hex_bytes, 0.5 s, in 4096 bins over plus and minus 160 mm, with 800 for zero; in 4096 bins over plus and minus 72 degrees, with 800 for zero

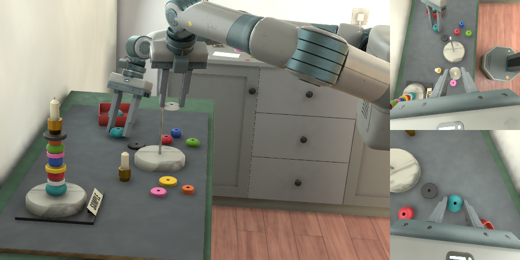R -189 709 1821, -20 92 -34, -87 0 50, 48. L -27 504 1517, -8 92 38, 98 1 19, 37. Camera 743, 2 36 93, 100 -6 0

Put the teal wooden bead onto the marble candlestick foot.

8C87D16618077FD7F3AB9800800800800800800C0D
